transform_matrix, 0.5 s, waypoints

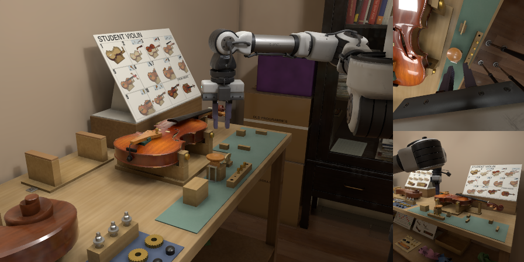R 609 -161 155, 0 0 -100, -91 -42 0, 22. Base. Camera 336 758 464, 33 -88 -33, -94 -35 0
matrix: 0.422 -0.907 0.001 0.609 -0.907 -0.422 -0.003 -0.161 0.004 0.000 -1.000 0.155; gripper: 0.022
base: 0.000 0.000 0.000

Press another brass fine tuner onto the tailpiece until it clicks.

matrix: -0.130 -0.992 0.000 0.555 -0.991 0.130 0.002 -0.173 -0.003 0.000 -1.000 0.059
